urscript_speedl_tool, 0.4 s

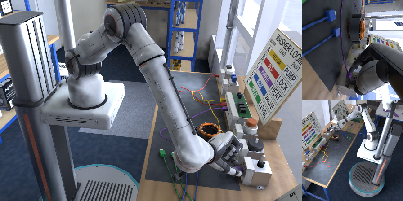R 321 653 627, 77 64 -5, 10 -4 99, 10, tips 21 45 177, 24 89 178, 9 64 90, -14 61 80, -31 59 72. Base. Camera 1555, 1 52 85, 100 -3 0

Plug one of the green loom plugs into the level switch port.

speedl(in_tool([0.000, 0.000, 0.000, 0.00, 0.00, 0.00]), a=5)
rq_move(205)
set_thumb([-0.002, -0.020, 0.000])
set_index([-0.005, 0.020, 0.000])
set_middle([-0.002, 0.000, 0.028])
set_ring([0.000, -0.012, 0.019])
set_little([0.002, -0.007, 0.021])
set_base([0.000, 0.000, 0.000])
